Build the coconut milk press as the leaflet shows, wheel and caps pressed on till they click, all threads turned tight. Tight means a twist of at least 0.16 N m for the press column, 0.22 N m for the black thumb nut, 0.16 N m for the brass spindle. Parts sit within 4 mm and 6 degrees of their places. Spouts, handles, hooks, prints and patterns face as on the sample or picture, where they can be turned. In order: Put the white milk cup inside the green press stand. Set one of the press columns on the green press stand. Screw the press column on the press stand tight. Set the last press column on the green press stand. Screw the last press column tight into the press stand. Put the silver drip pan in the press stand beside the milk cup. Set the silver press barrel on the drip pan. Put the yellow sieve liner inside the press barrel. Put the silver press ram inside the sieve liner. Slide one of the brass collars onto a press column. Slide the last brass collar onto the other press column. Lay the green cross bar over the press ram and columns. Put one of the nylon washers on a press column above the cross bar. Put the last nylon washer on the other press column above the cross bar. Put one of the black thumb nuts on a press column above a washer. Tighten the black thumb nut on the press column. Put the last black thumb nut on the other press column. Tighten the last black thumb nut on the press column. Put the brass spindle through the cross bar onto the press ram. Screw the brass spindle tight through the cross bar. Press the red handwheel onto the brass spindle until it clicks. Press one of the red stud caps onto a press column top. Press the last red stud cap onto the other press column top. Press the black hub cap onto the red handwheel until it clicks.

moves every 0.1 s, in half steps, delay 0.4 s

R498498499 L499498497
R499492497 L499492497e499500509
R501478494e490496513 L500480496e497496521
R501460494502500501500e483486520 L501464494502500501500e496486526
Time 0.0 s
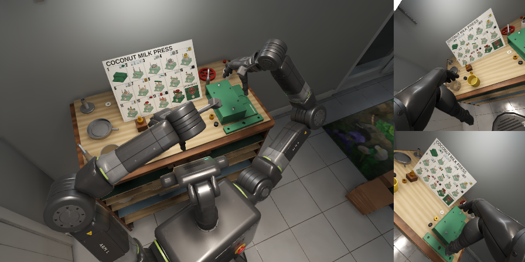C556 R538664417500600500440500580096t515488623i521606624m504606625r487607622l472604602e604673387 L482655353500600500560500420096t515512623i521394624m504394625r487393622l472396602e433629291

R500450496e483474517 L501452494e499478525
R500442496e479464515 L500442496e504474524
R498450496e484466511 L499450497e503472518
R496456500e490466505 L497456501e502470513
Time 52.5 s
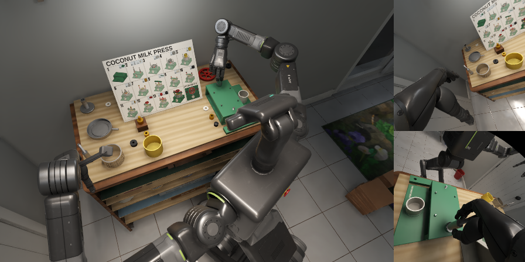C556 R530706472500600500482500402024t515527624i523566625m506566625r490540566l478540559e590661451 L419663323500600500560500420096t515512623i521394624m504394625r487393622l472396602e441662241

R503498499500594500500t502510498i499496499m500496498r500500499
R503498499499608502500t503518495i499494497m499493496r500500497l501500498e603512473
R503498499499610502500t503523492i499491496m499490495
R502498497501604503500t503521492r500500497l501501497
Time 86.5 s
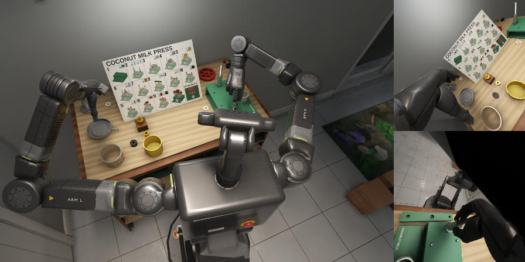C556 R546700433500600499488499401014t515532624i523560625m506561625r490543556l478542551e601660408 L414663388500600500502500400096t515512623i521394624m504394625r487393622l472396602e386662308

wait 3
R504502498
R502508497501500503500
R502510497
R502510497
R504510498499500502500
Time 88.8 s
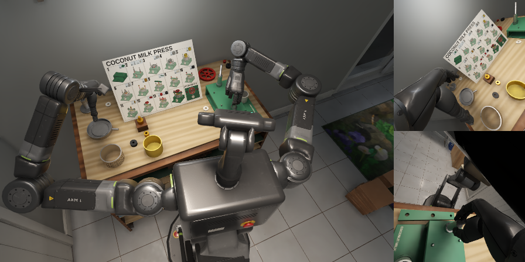C556 R546705433499600500485499401014t514532624i523560625m506560625r490543556l478542551e603663408 L414663388500600500502500400096t515512623i521394624m504394625r487393622l472396602e386662308

R504500500502602501500e587500452
R504500500499604502500
R504500500499604502500e578494444
R504500500502602501500t504519494m500488495
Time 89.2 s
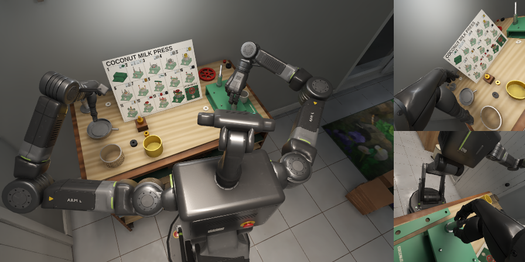C556 R546705433500600500441501419014t513532624i523560625m506561624r490543556l478542551e611663405 L414663388500600500502500400096t515512623i521394624m504394625r487393622l472396602e386662308

R505500499502602501500e555482447
R505500499501596503500e542472453
R505502499499586502500
R505502499500584500500
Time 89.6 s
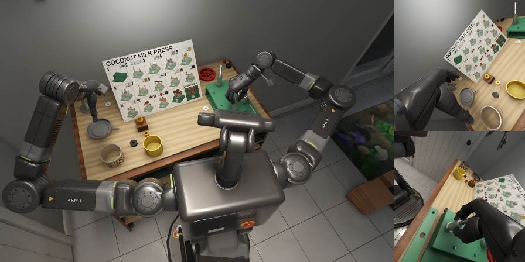C556 R546705432501600501400501491014t513532624i523560625m506561624r490543556l478542551e631662391 L414663388500600500502500400096t515512623i521394624m504394625r487393622l472396602e386662308

R504502498500584500500e501472491 L503498499
R504502498500582500500
R504502498500584500500e473460514
R504502498500586500500
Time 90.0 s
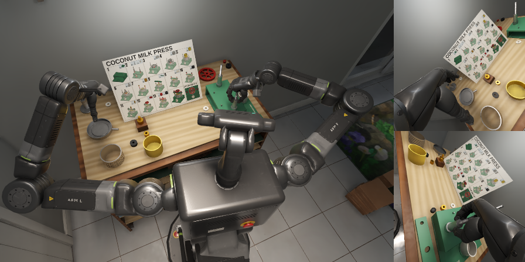C556 R546705432500600500416500555014t514532624i524561625m507562625r490543556l478542551e637656384 L414663388500600500502500400096t515512623i521394624m504394625r487393622l472396602e386662308

R504502498498592499500
R504502498498598499500e422456544
R504502498498602499500
R504502498499604497500
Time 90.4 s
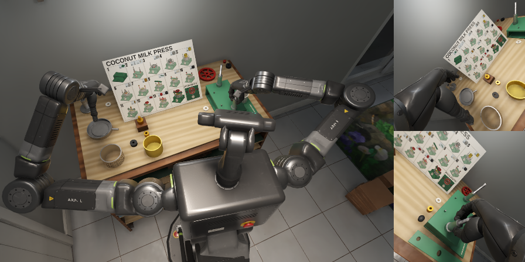C556 R546705432499600501463499593014t514532624i524561625m507562625r490543556l478542551e632649387 L414663388500600500502500400096t515512623i521394624m504394625r487393622l472396602e386662308

R504502498499604497500e401472541
R504502498498602499500
R504502498498594499500e417480522
R504502498498584499500e424472510
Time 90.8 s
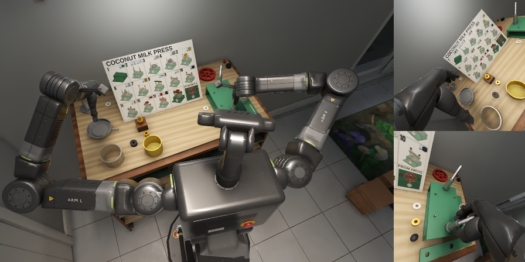C556 R545705432499600500536500593014t515532624i524561625m507561625r490543556l478542551e614641397 L414663388500600500502500400096t515512623i521394624m504394625r487393622l472396602e386662308

R504500498501558498500e448474501
hold
R504500498498506499500
hold
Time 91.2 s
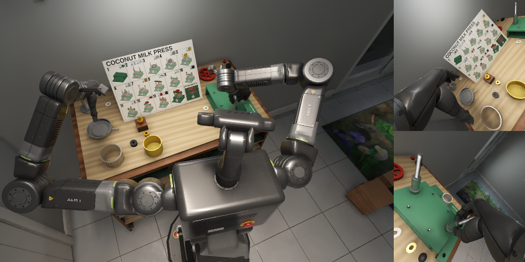C556 R545705433499600500584501555014t515532624i524561625m507561625r490543556l478542551e601638401 L414663388500600500502500400096t515512623i521394624m504394625r487393622l472396602e386662308

hold
R503496499500500500500
hold
hold
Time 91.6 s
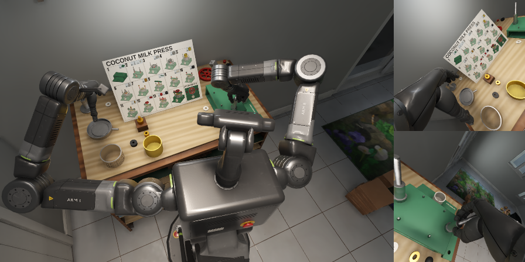C556 R545705433500600500592500538014t515532624i524560625m507561624r490543556l478542551e594634401 L414663388500600500502500400096t515512623i521394624m504394625r487393622l472396602e386662308

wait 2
R504500498500496500500t501511497i499495498m499493497
R504502498500490500500t500501500i500499500m500499500
R504502498500476500500t500499500i500501500m500501500
R504502498500458500500t500499500i500502500m500502500
R504502498500430500500t499498500i500502500m500503500
R503500499500406500500t499498500i500502500m500503500e574502474
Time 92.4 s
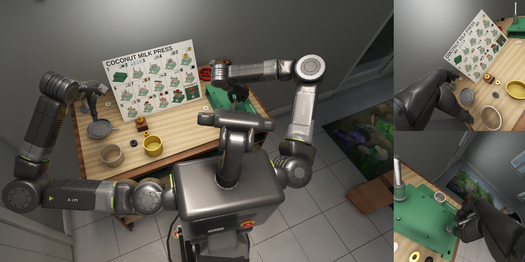C556 R546705433500600500592500539014t515531624i524560625m507561624r490543556l478542551e594634401 L414663388500600500502500400096t515512623i521394624m504394625r487393622l472396602e386662308

R504498498500394500500i500502500
R504498498500392500500e601522460
R503498499501394503500m500501500r500498504l500499503
R503498499501394503500
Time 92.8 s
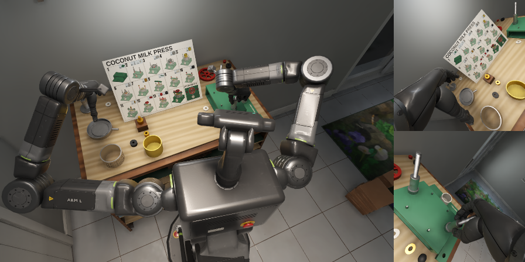C556 R546706432500600500568500573019t515529625i524563625m507563625r490543556l478542551e605635398 L414663388500600500502500400096t515512623i521394624m504394625r487393622l472396602e386662308

R503500499500400500500r500498504l500498503e580544457
R502498501500410500500l501499502
R502498501502416501500r500500502
R502498501501420503500r500500501
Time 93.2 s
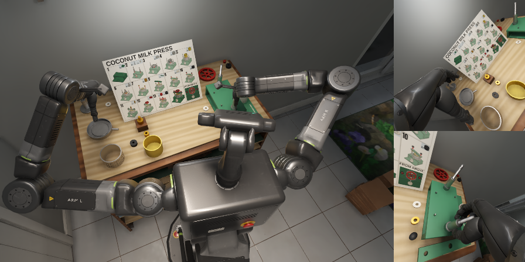C556 R546706432500600500505500600022t515528625i524565625m507565625r490543556l478542551e621639391 L414663388500600500502500400096t515512623i521394624m504394625r487393622l472396602e386662308

R502498501499424502500
R503498502500422500500
R502500501500422500500
R502500501500418500500
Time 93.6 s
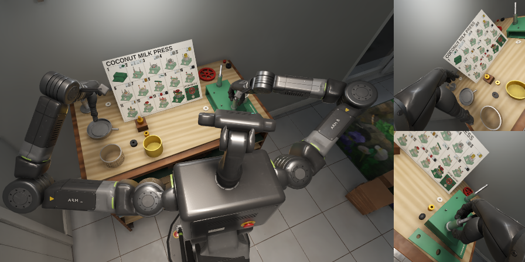C556 R546706432500600501434500575023t515527625i524565625m507565625r490541561l479540555e635650383 L414663388500600500502500400096t515512623i521394624m504394625r487393622l472396602e386662308

R502500501500410500500
R500500500502402501500e452518548
R500500500502394501500
R500498500501392498500e423508559
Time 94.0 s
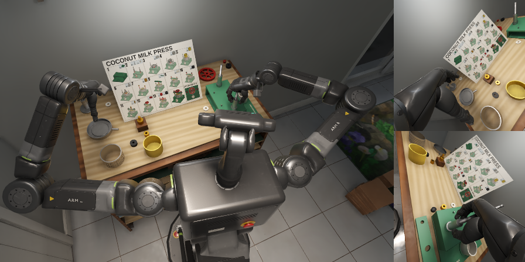C556 R546706432500600500406500534023t515527625i524565625m507566625r490541561l479540555e635655385 L415663388500600500502500400096t515512623i521394624m504394625r487393622l472396602e386662308

R500500500501392498500
R500498500500394500500e415498549
R501498498500406500500r500500501l500500501
R501498498501420498500i500501500r500500502l500499502
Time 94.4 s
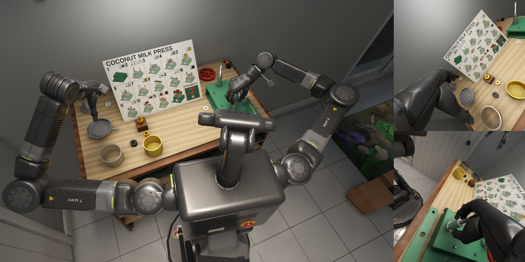C556 R546706433500600500411500454023t515527625i524565625m507566625r490541561l479540555e622660398 L415663388499600500502500400096t515512623i521394624m504394625r487393622l472396602e386662308

R503500499501452498500l500499503
R503498499501482498500m500500501r500500502
Rr500500502
Rr500500502l500500502
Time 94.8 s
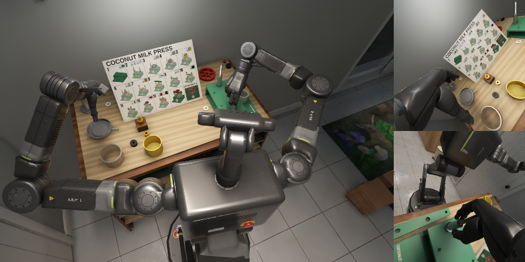C556 R546706433499600500458499409023t515527625i524565625m507566625r490541561l479540555e609660405 L414663388500600500502500400096t515512623i521394624m504394625r487393622l472396602e386662308

Rt500503500i500499500m500498500r500499502
R503500499500504500500t500506500i500496501m500494500
R503500499500510500500
R504498498500524500500t500506500i500495500m500499500e517496494
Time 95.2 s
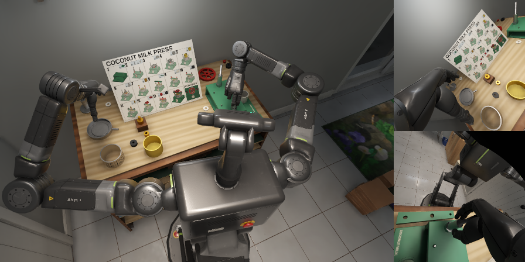C556 R546706433500600500479500402024t515527625i524566625m507566626r490541564l478539558e604660407 L414663388500600500502500400096t515512623i521394624m504394625r487393622l472396602e386662308

R504498498500542500500t500501499i500493499
R505498499502568501500t501505499i499497499m500496499e558498477
R504500498502592501500t502512496i499494498m499491497r500500499l501500499
R503498499502606501500t503518494i498493497m499489495r500500497l501500497e585494451
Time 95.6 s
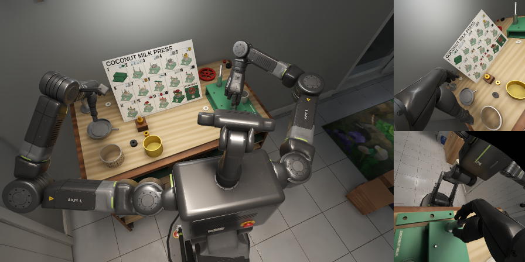C556 R546706433500600500476500403018t515531625i524563626m507563626r490540566l478539559e604660407 L414663388500600500502500400096t515512623i521394624m504394625r487393622l472396602e386662308

R504498500499606502500t503520493i498491497m499488495
R503498499501608503500t503521493i498490497m499487495r500500497e577488441
R503498499502606501500t503521492i498489496m499486494r500500497l501501497
R503498499502600501500e551470447
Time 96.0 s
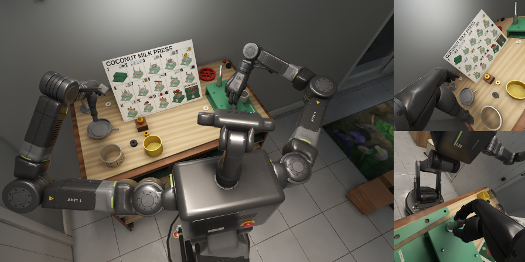C556 R546706433501600501433501425015t514532625i524561626m507563626r490540566l478539559e616660402 L414663388500600500502500400096t515512623i521394624m504394625r487393622l472396602e386662308

R503498499501590503500r500500497
R502498501502584501500r500500497l500500498e520464467
R503498502500580500500
R503498499500578500500r499501498l500500498
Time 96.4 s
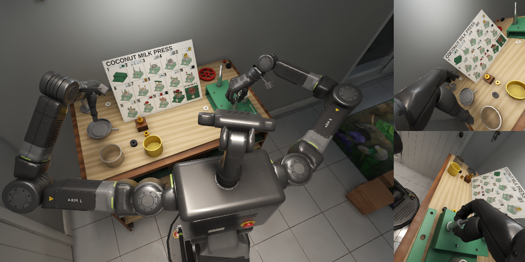C556 R546706432501600500400501495013t515533624i524560626m505562626r490540562l479539556e631657390 L414663388500600500502500400096t515512623i521394624m504394625r487393622l472396602e386662308

R503498499500578500500t502518494i497490497m500488495l500501498e490486505
R504498500500582500500t502520493i497489496m500487494r499501499e480502521
R504498500500588500500r500501499l500501499
R504498500501598498500i498488496r500501499l500501499
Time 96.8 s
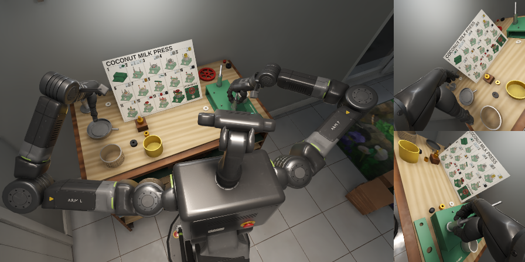C556 R546706432500600500417500555013t515534624i525560625m505562626r491540558l479540553e635650383 L414663387500600500502500400096t515512623i521394624m504394625r487393622l472396602e386662308

R504498500501604498500t501520493
R504498500500608500500e406458548
R504498500498610499500r500502499
R504498500499608497500t500518494i498490497m500489496e401474541
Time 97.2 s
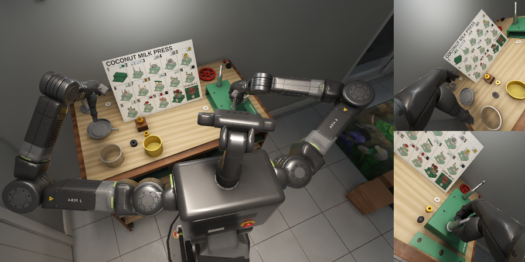C556 R546706432499600500471500596013t516534624i524561626m505562626r490541557l478541551e628646389 L414663388500600500502500400096t515512623i521394624m504394625r487393622l472396602e386662308

R505498499501606498500t500520493i498490496m500489495
R505498499500594500500t500522492i498489496m500488495e420478517
R505498499498578499500e431464503
R505498496498546499500i498490497
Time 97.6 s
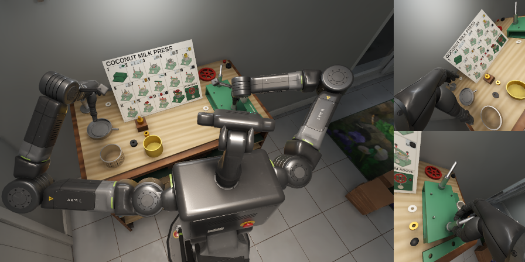C556 R545706432499600500549500587013t516533624i524560625m505561626r490543556l478542551e607639399 L414663388500600500502500400096t515512623i521394624m504394625r487393622l472396602e386662308

R505498496
hold
hold
R504498498500500500500
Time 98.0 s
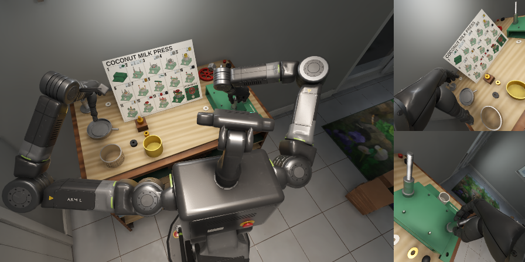C556 R545706433500600501591499541013t515532624i524559625m506561626r490543556l478542551e594635402 L414663388500600500502500400096t515512623i521394624m504394625r487393622l472396602e386662309

hold
hold
hold
R504498498499496502500t500519494i498492497m500490496
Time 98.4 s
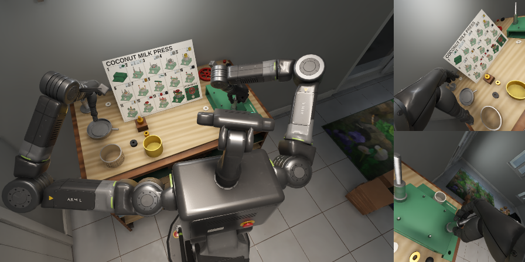C556 R545706433500600501592499538013t515532625i524559626m506561626r490543556l478542551e594635402 L414663388500600500502500400096t515512623i521394624m504394625r487393622l472396602e386662308

R504498498499490502500t500508498i499497499m500496498
R504498498499476502500t500499500i500501500m500501500
R504498498499456502500t500499500i500501500
R504498498500428500500t499499500i500502500m500502500
R502500497500404500500t499499500i500502500m500503500e574502474
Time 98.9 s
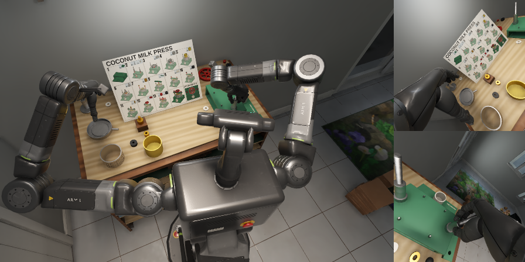C556 R545706433500600501591499541014t515532625i524560626m506561626r490543556l478542551e594635401 L414663388500600500502500400096t515512623i521394624m504394625r487393622l472396602e386662308

R502500497498392499500t499497500i500505500m500505500
R504498498498390499500t499497499m500503500r500499502l500499501e603524461
R503498499499392502500t500498499r500498506l500498505
R501498498501392503500t500500499m500500499r500498504l500498504e598546454
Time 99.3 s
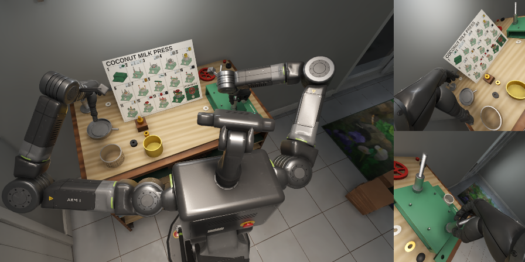C556 R546706433500600501569499572018t516529625i524562626m506563626r490543556l478542551e600635400 L414663388500600500502500400096t515512623i521394624m504394625r487393622l472396602e386662308

R501498498502400501500t500501500r500498507l501499506
R503498499502408501500
R502498501499414502500r500499505l501500504e545532471
R501498503499418502500l500500502
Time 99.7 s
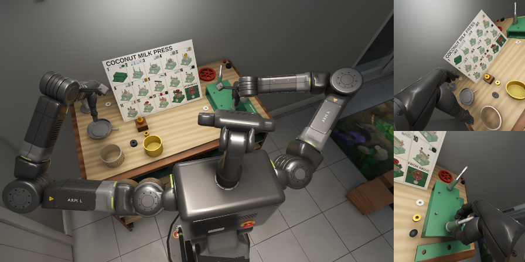C556 R546706432501600500486500599025t515527624i524566626m506566626r490541560l478540554e625642389 L414663388500600500502500400096t515512623i521394624m504394625r487393622l472396602e386662308

R501498503501420503500i499500500
R502498501501422503500
R502498501502422501500
R502500501500418500500
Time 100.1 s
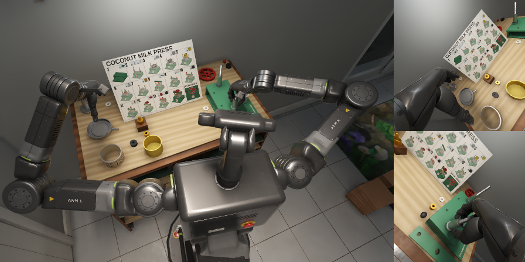C556 R546706432501600500429501570024t515528624i524566626m506566625r490540566l479539559e635649384 L414663387500600500502500400096t515512623i521394624m504394625r487393622l472396602e386662308

R502500501500410500500
R499498502500400500500
R499498502500396500500e437512555
R500500500500394500500
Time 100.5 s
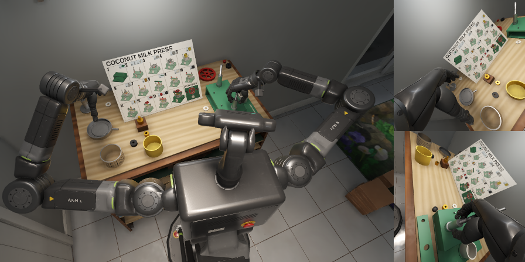C556 R546706432500600500402500519024t515528624i523566626m506566625r490540566l478539559e634656387 L415663387500600500502500400096t515512623i521394624m504394625r487393622l472396602e386662308

R500500500500392500500e417504553
R500500500501394498500
R500498500501406498500
R501500498501420498500e435498526
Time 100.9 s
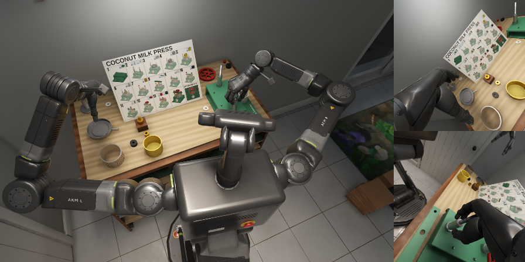C556 R546706433500600500411500455024t515528624i523566626m506566625r490540566l478539559e626659395 L415663388499600500502500400096t515512623i521394624m504394625r487393622l472396602e386662308

R501498498501450498500
R503498499
hold
hold
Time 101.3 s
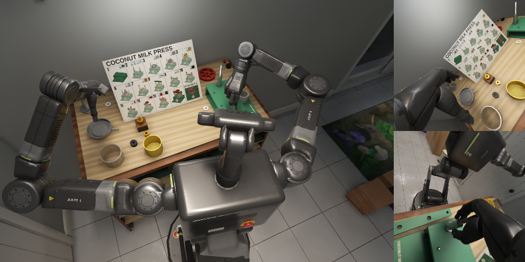C556 R546706433500600500471500404024t515528624i523566626m506566625r490540566l478539559e605660407 L414663388500600500502500400096t515512623i521394624m504394625r487393622l472396602e386662308

hold
hold
hold
R501500498
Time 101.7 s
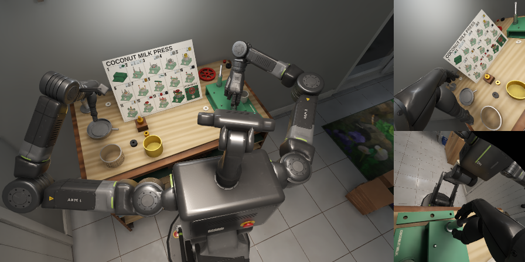C556 R546706433500600500478500402024t515528624i523566626m506566625r490540566l478539559e603660407 L414663388500600500502500400096t515512623i521394624m504394625r487393622l472396602e386662308

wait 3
R503498499500502500500t500505500i500494500m500496500
R504498498499508502500
R504498498501524503500t500505500i500493499m500496500
R503498499502542501500t500499500i500499499m500495500
R503498499500570500500e557496476
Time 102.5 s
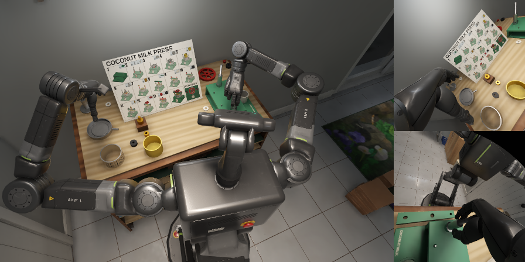C556 R546706433501600500478500402024t515528624i523566626m506566625r490540566l478539559e603660407 L414663388500600500502500400096t515512623i521394624m504394625r487393622l472396602e386662308

R504498498500594500500t501505499i499496499m500499499
R505498499499606502500t502514496i499491498m500496497r500501498l500500499e585492451
R505498499501608503500t502522493i498488497m500492496r500500497l501500497
R503498499502608501500t503522492i498488496m500490495
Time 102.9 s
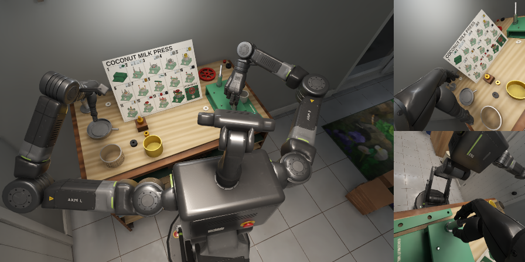C556 R546706433500600500448501415017t515530625i524563625m506561626r490540566l478539559e611660404 L414663388500600500502500400096t515512623i521394624m504394625r487393622l472396602e386662308

R501498498502606501500t504520493r500500497e564484443
R501498498501596503500r500500497l501500498e547468449
R501498498501588503500t505518494i498489496m499491496l500500498
R501498498500582500500t505520493i498488496m499490496r500500497l500500498
